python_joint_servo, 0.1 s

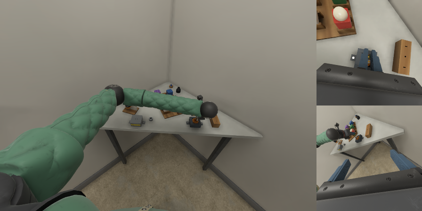R joints -24 32 58 134 -82 87 -6, 419 -552 1107, 65 56 -51, 36 -82 -44, 110. L joints 72 15 -93 106 -147 94 99, 726 -139 943, 61 8 -79, 13 -99 0, 9. Torso joints 762. Base. Camera 141 11 1527, 72 15 -68, 20 -98 0
right.servo_j([-0.425, 0.556, 1.008, 2.334, -1.439, 1.524, -0.105])
right.gripper.move(0.110)
left.servo_j([1.249, 0.265, -1.619, 1.857, -2.573, 1.637, 1.724])
left.gripper.move(0.009)
torso.move(0.762)
base.move(0.000, 0.000, 0.000)

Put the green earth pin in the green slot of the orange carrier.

left.servo_j([1.243, 0.264, -1.623, 1.852, -2.579, 1.632, 1.726])
left.gripper.move(0.000)
